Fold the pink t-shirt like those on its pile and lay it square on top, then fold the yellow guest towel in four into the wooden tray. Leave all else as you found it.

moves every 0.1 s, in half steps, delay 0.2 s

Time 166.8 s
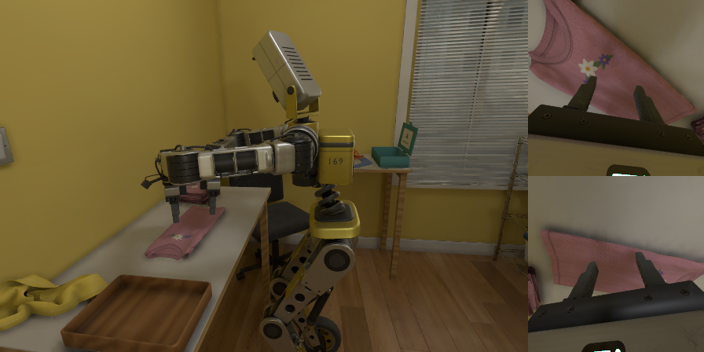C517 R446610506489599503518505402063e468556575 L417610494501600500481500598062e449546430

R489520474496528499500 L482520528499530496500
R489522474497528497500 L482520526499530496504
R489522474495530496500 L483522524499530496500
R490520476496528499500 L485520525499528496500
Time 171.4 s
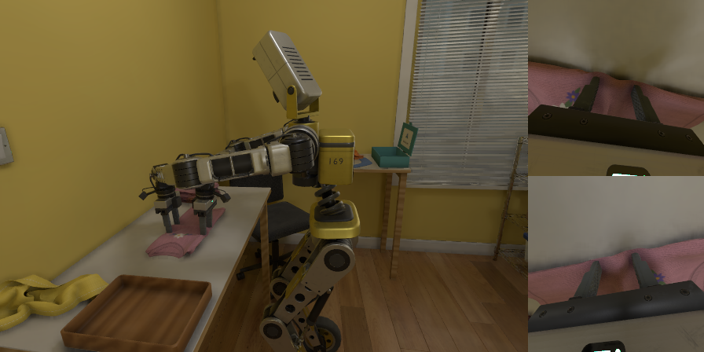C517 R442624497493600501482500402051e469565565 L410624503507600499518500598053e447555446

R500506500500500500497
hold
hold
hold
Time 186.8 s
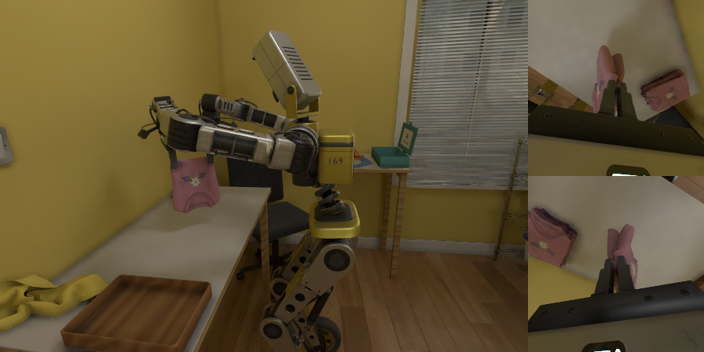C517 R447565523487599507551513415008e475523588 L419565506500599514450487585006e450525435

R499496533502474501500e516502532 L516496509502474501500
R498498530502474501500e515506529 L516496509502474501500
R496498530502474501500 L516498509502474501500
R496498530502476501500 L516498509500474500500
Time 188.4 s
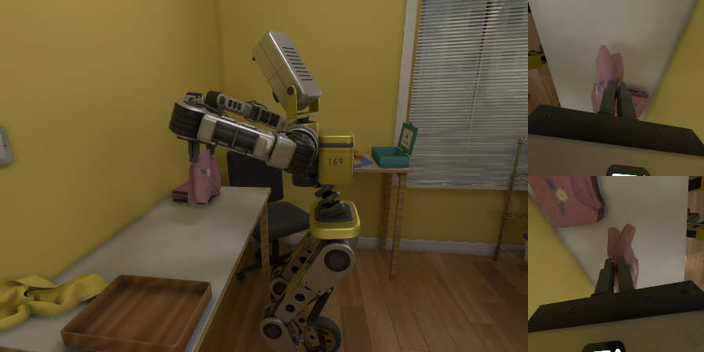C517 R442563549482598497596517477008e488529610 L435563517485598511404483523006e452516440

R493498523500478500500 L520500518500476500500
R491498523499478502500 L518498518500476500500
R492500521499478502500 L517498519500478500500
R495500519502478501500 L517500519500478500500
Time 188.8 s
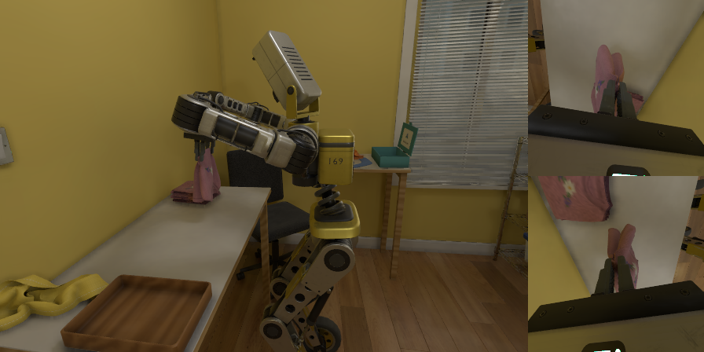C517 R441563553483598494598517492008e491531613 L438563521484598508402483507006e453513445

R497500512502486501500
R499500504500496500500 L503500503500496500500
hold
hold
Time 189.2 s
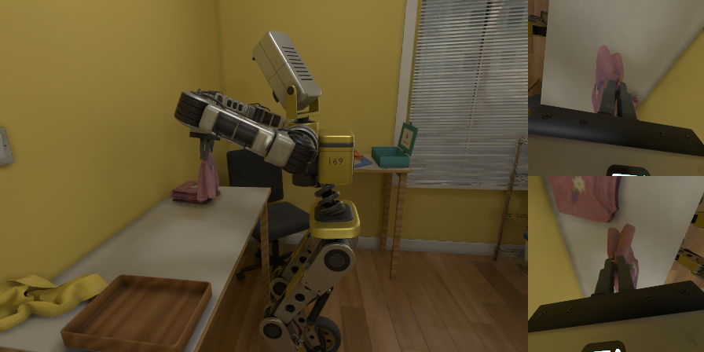C517 R440563557483598492598518505008e492532614 L441563524483598506402483495006e454512449

hold
hold
hold
hold
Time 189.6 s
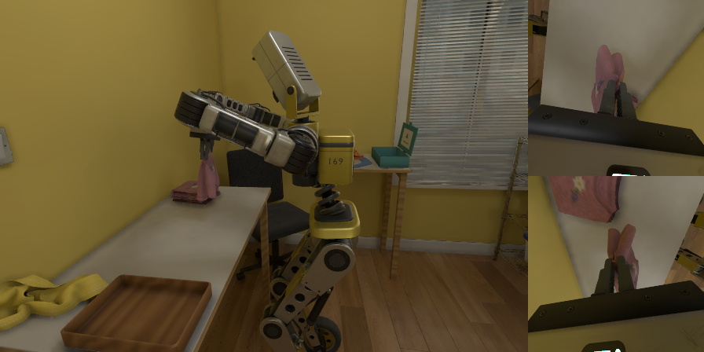C517 R440563556483598492598517505008e492532614 L441563524483598506402483495006e454512449

hold
hold
hold
hold
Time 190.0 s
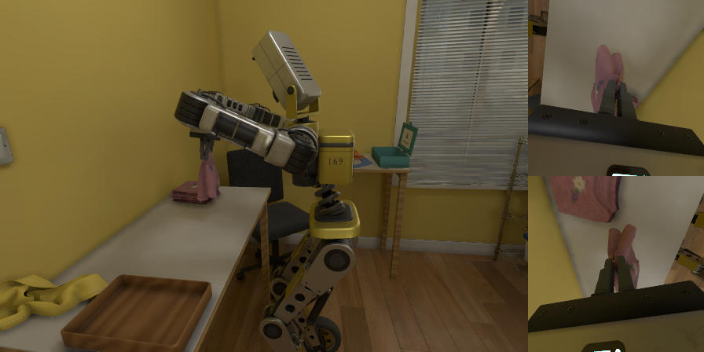C517 R440563556483598492598517504008e492532614 L441563524483598506402483495006e454512449

hold
hold
hold
hold
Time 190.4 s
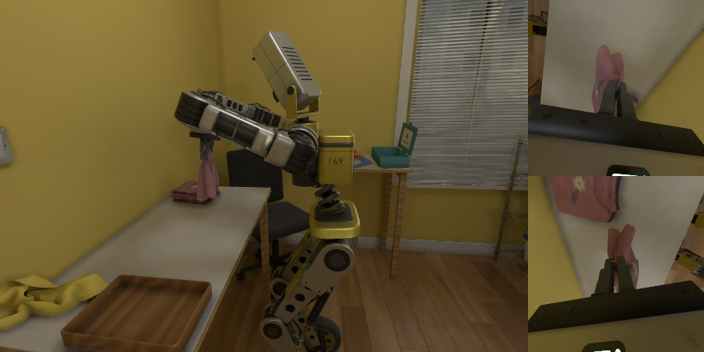C517 R440563556483598492598517504008e492532614 L441563524483598506402483495006e454512449

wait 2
B500500499
B501500497
B502500495
L500500500 B503500494
B504500493
B505500491
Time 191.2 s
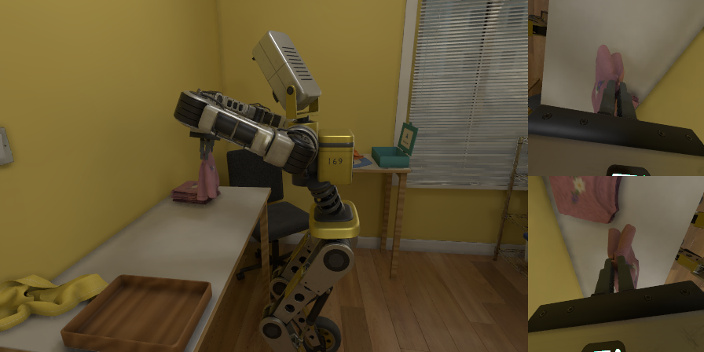C517 R440563558483598493598517503008e492532615 L441563525483598506402483496006e452512450

B506500490
B506500489
B506500488
B507500486
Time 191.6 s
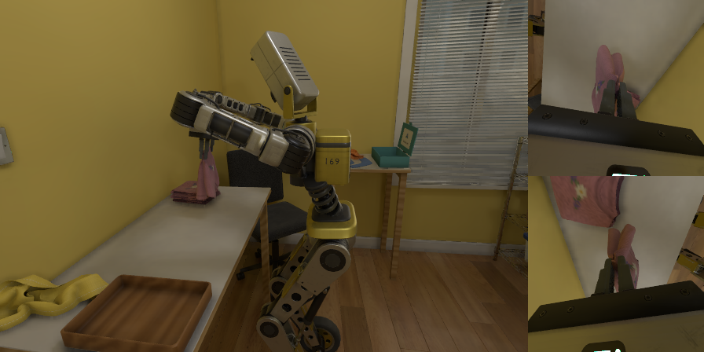C517 R439563561483598493598517501008e493532617 L439563528483598507401483499006e448512453

B507500485
B508500485
B508500484
B508500483
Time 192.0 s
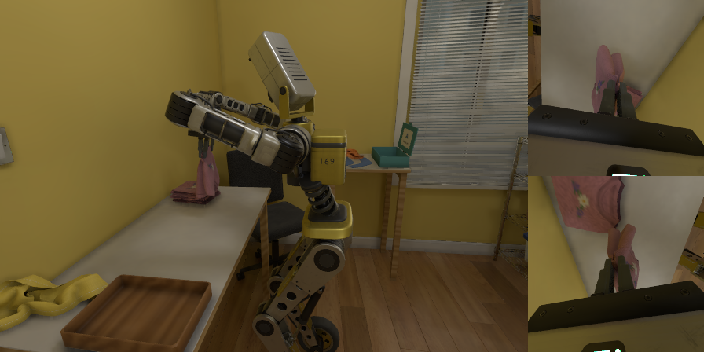C517 R439563567482598494598517496008e495532619 L437563534483598507402483504006e443512458

B509500483
B509499483
B509499483
B509500482
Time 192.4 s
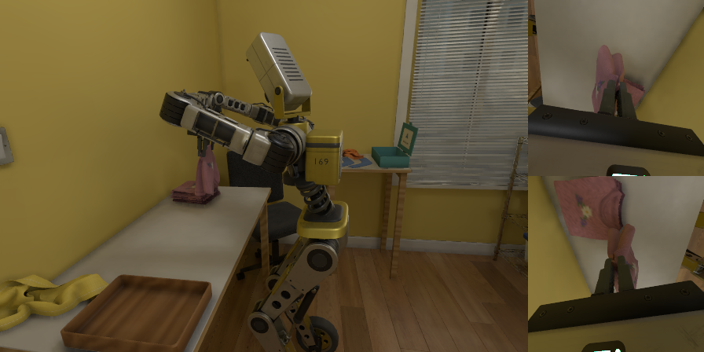C517 R438563573482598495598517491008e498532623 L435563540484598508402483509006e437512464

B509500482
B508500483
B508500484
B508500484
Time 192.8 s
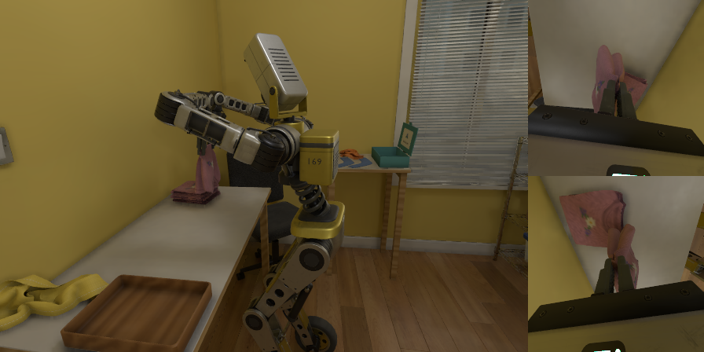C517 R439563579482598496597517486008e501532626 L434563547484598509402483514006e431512471

B508500485
B507500486
B507500487
B506500488
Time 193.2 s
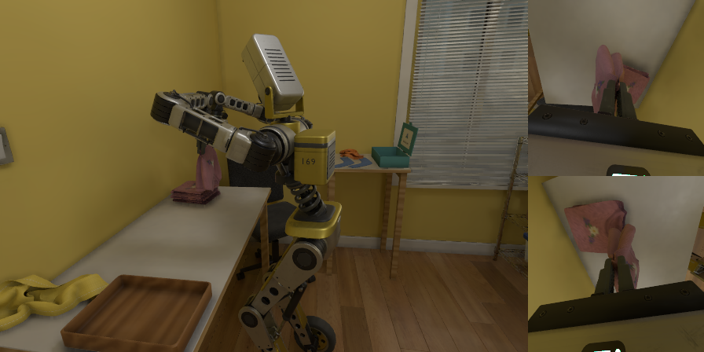C517 R439563584482598497597517481008e503532628 L433563553485598510403483519006e427512476

B506500489
B505500490
B504500492
B503500493
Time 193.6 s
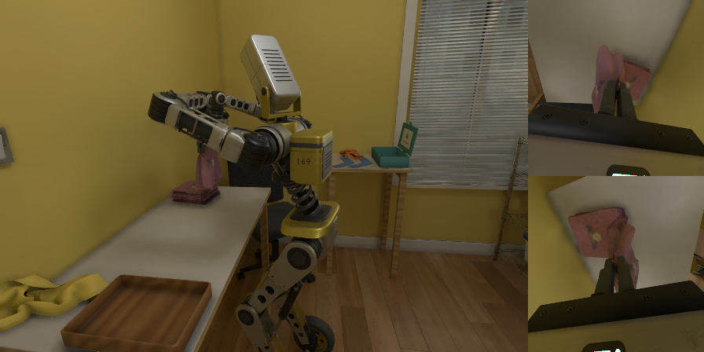C517 R439563588482598497596517478008e505532630 L432563557485598510404483522006e423512481

B503500494
B502500496
hold
hold
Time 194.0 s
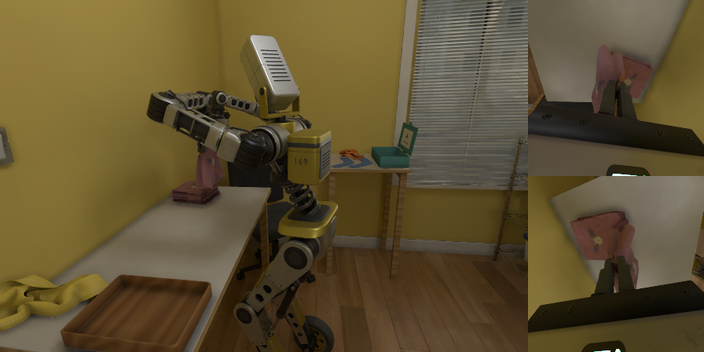C517 R440563590481598498596517476008e506532631 L432563559485598511404483523006e422512483

hold
hold
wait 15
R517502505500502500500 L515500506500504500500
R534504512500506500500 L530502513500506500500
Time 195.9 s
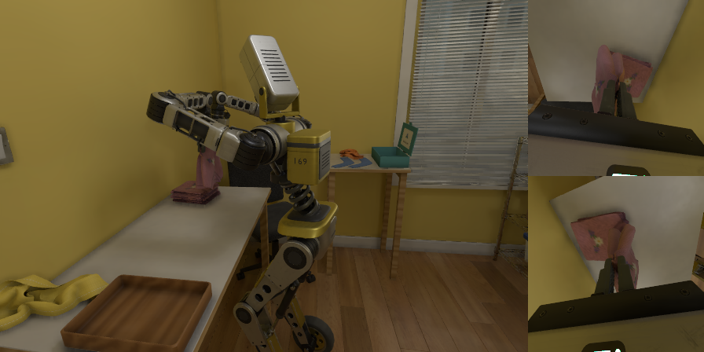C517 R440563590481598498596517476008e506532631 L432563559485598511404483524006e422512483

R538504513500506500500 L533504516500506500500
R530506511500504500500 L527506514500504500500
R522508510500504500500 L518510511500504500500
R518510511 L514510510500504500500
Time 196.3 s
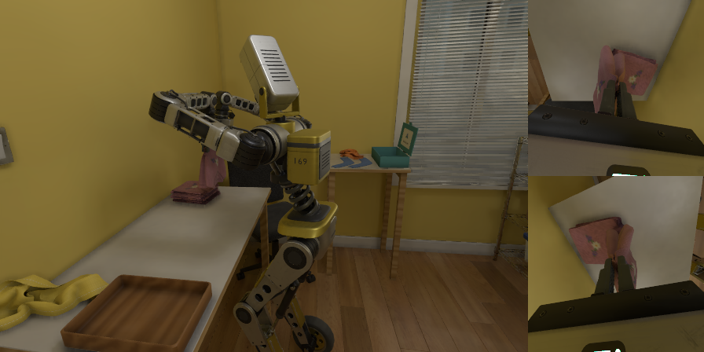C517 R446564593481598498595518473008e512533634 L437564562485598511405483527006e423512487

R512512510 L508512509
R507514506 L504514507
R496518505500502500500 L496518507500502500500
R488522505 L490522505
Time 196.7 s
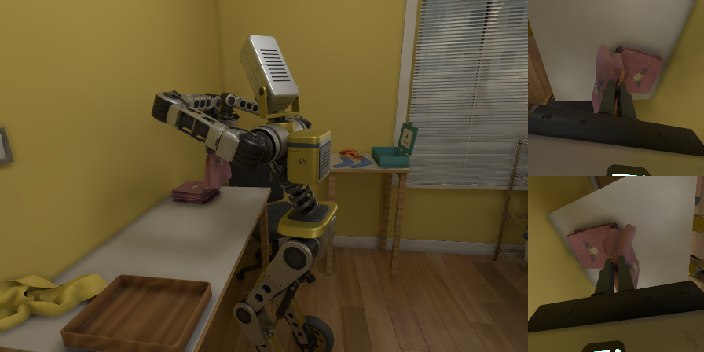C517 R449566595481598499594518471008e516535635 L440566564485598511406483529006e424513490

R482524505 L482524505
R477524506 L477524506
R475520507 L475520507
R474514509 L473514509
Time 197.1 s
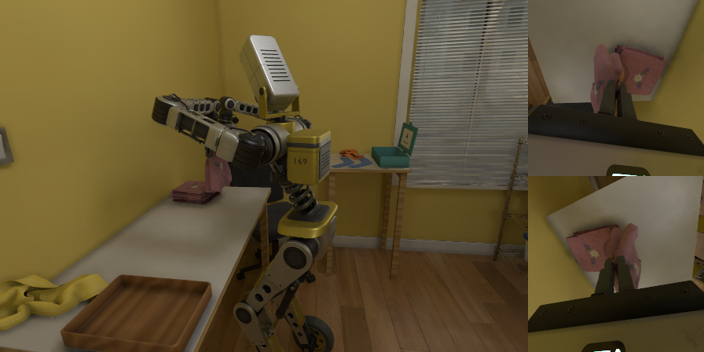C517 R447571596481598499594518471008e514537635 L437571565486598511406483529006e422516490

R472510511 L471510508
R468508510500500500500 L470508510e499504502
R466508509 L468508512e499502502
R468508512 L468508512
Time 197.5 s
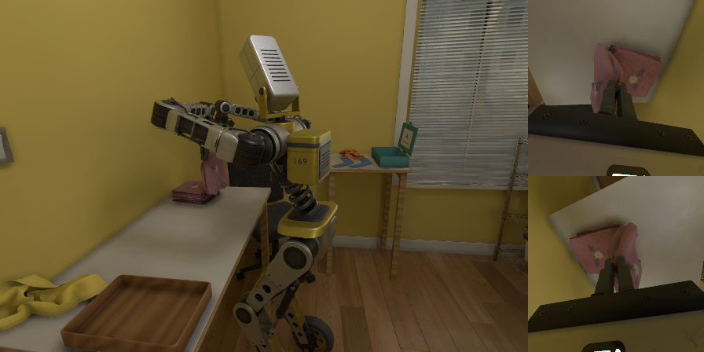C517 R440574598481598499594517471008e510538634 L430574567486598511406483529006e421519491

R468508512 L468510512
R466510511 L466510511
R466514511500500500500 L466512511
R466516511 L466516511
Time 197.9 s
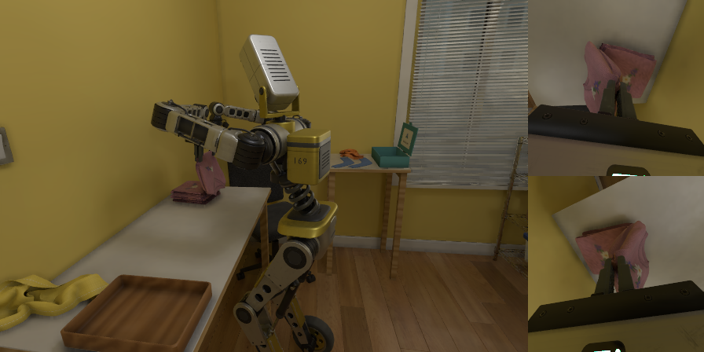C517 R432576600481598498594517471008e505539632 L423576570486598511406483529006e421521492

R466520511501500498500 L466520511501500498500
R466522511499500498500 L466522511
R466524511499500498500e479504488 L466524511499500498500
R468524512e479504488 L468524510499500498500
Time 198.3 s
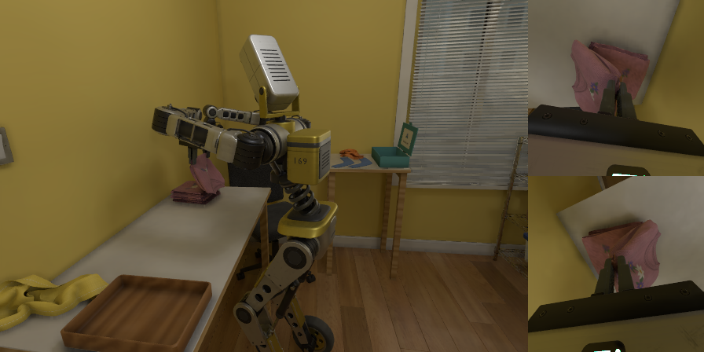C517 R426580603483599498594516471008e500541629 L416580572487598511406484529006e420525493

R470522510501500498500e475504485 L470524510
R473522509 L473524509501500498500e501516511
R475520507 L475522507e501510511
R477520506 L479518509
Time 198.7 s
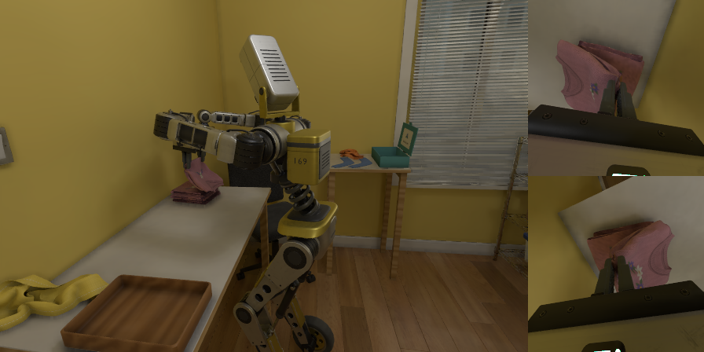C517 R418586605485599498595514471008e495541626 L408586574489599510405486529006e421530496

R479522507 L481522507
R481520507 L479520507
R484520506 L482520503
R486520504 L486518504
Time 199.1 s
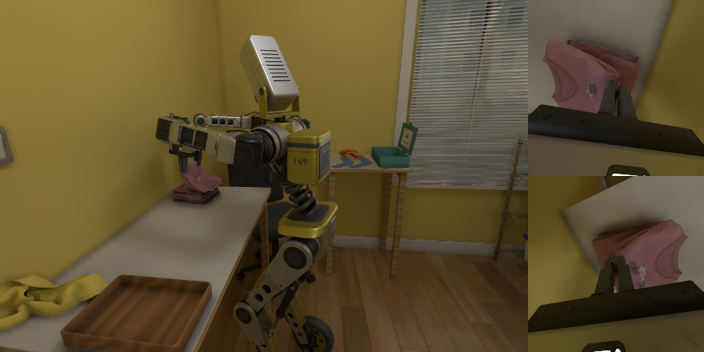C517 R413590606485599498595514471008e491543623 L404591575489599511405486529006e421532498

L493512504
hold
R500500500
hold
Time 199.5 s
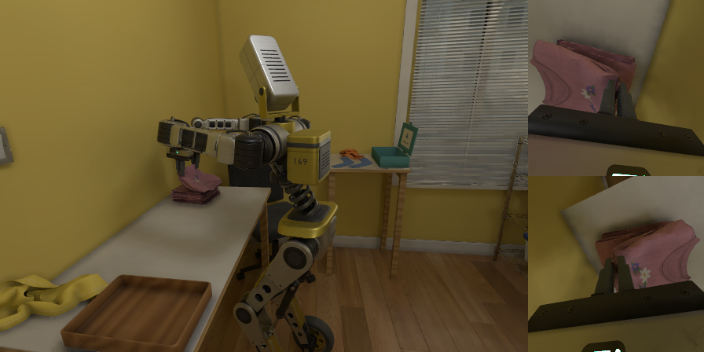C517 R411593607485599498595514471008e490544622 L402593576489599511405486529006e421534499

hold
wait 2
R491510504 L491510502
R484522506 L484522504
R482528505 L482528505
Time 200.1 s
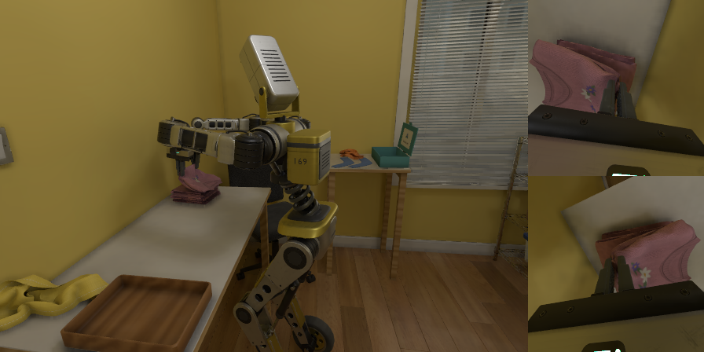C517 R411594607484599498595514471008e490545622 L401594576489599511405486529006e421535500

R484524506 L484524506
R486522504 L486522506
R487522502 L486522504
R488520505 L489522503
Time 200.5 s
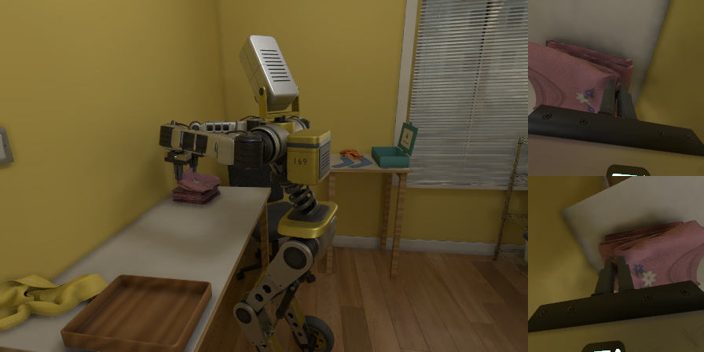C517 R407599608485599498595514471008e487547619 L398599577489599511405486529006e422539502

R488518505 L489518503
R491518502 L491516504
R491518502 L493518504
R493516502 L493516504
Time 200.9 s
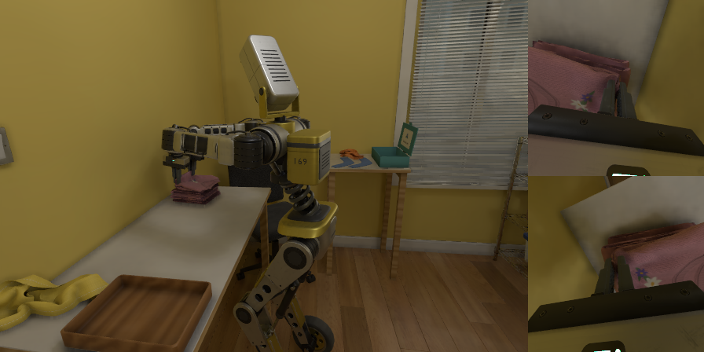C517 R405603609485599498595514471008e485549617 L395603578489599511405486529006e422542503

R493512502 L493512502
R496508501 L498508501
hold
hold
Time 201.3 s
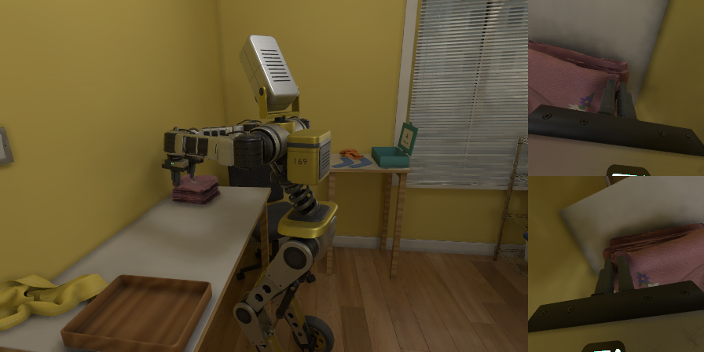C517 R403606609485599498595514471008e484551616 L394606578489599511405486529006e423544505

hold
hold
R498500501500500500508 L496500499500500500511
R495500503500500500516 L494500500500500500518
R493498502 L493500502
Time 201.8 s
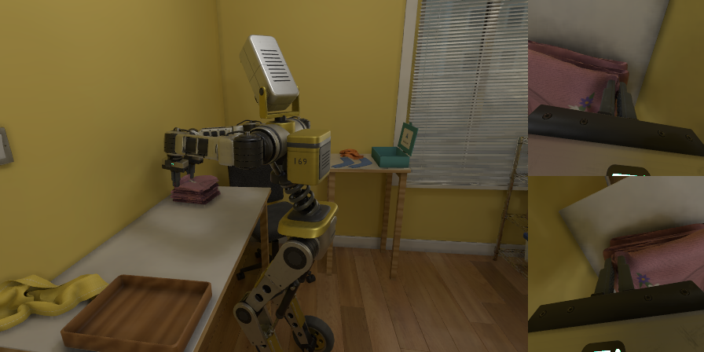C517 R403606610485599498595514471014e483551616 L394606578489599511405486529017e423544505

R496496501500500500507 L497496503500500500507
R496494501 L498494501
R496492501499500502504 L498492501499500502504
R498488501 L498488501
